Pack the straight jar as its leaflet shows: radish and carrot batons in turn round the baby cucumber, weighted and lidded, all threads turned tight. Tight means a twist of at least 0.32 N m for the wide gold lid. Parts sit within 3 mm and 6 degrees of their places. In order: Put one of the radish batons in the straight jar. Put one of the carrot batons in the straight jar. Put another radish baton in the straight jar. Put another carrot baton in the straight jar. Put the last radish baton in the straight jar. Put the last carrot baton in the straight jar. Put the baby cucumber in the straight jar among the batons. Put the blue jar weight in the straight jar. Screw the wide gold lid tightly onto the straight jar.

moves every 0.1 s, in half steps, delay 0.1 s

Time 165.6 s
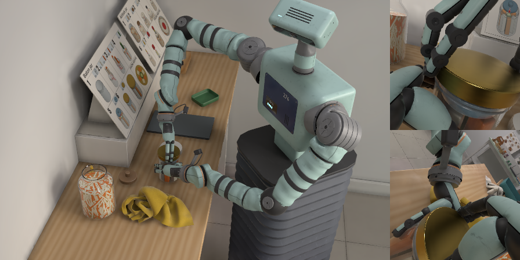C538 R475812618493600495500495400080t514493604i519587605m503586606e490728701 L474828617484550585598501518076t513507604i517415606m504421606e561794539

R503504497498552499500e531562533
R503504499500570500500e541592534
R501504498502592501500t502524504i498487503m501494500
R496504499499602502500
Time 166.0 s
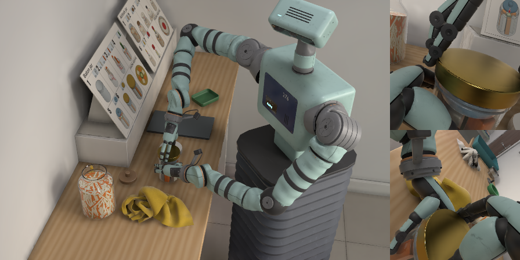C538 R476812618493600500450496414080t511492604i518587605m503585606e497744707 L474828618484550585598501519076t513507604i517415606m504421606e561794539

R496502499499600504500
R498502499500592504500
R499504497501584503500
R499502497501572503500
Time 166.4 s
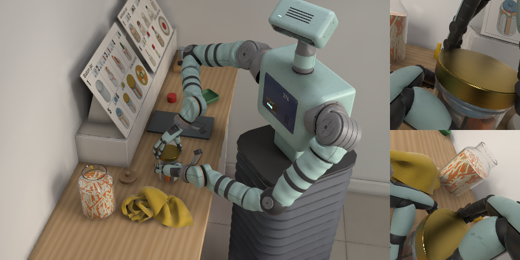C538 R475812617494600504406495466080t513491604i519587605m504585606e498764699 L474828618484550585598501519076t513507604i517415606m504421606e561794539

R498502499501558503500 Lt502468502i500518502
R498502499501552503500
R499502502502550501500t504525504i498488502m500494500e517560449
R499502502502548501500t507525504m499494500
